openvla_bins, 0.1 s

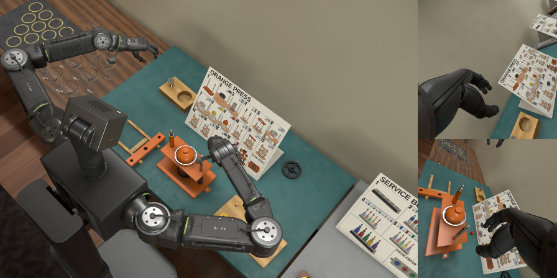R 14 54 1538, -6 52 85, -12 -85 51, 38, tips 12 14 104, 20 65 105, 5 65 105, -9 33 56, -18 33 50. L -226 -309 1635, 37 41 83, -91 36 23, 34, tips 13 -16 105, 20 -62 105, 5 -63 106, -8 -34 55, -18 -33 49. Base. Camera 1622, 5 -52 -85

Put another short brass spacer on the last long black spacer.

140 141 129 128 129 127 120 128 128 128 128 128 128 128 128 128 128 128 128 128 128 128 128 128 128 128 128 128 107 128 128 128 128 128 128 128 128 128 128 128 128 128 128 128 128 128 128
